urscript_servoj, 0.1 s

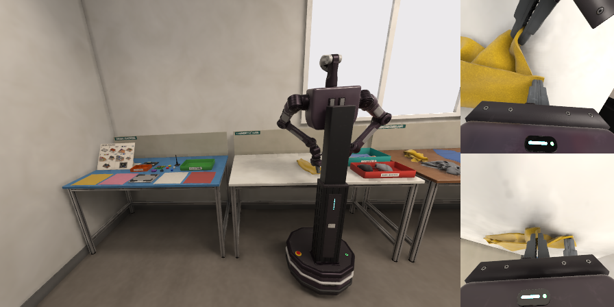R joints 43 52 -122 97 17 -5 29, 308 -115 857, 33 62 -71, -94 28 -20, 3. L joints 58 9 -128 92 -30 -34 -89, 248 -41 840, 8 -23 -97, -95 -32 0, 0. Torso joints 944. Base. Camera -1311 560 1512, 95 10 -29, 9 -99 -6
servoj([0.7525, 0.9129, -2.1229, 1.6875, 0.3053, -0.0825, 0.5146]) # right
rq_move(248) # right
servoj([1.0165, 0.1544, -2.2367, 1.6039, -0.5310, -0.5987, -1.5583]) # left
rq_move(255) # left
set_torso([0.944])
set_base([0.000, 0.000, 0.0000])

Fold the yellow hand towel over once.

servoj([0.7571, 0.9146, -2.1246, 1.6869, 0.2998, -0.0750, 0.5127]) # right
rq_move(255) # right
servoj([1.0152, 0.1549, -2.2376, 1.6050, -0.5320, -0.5987, -1.5574]) # left
rq_move(245) # left
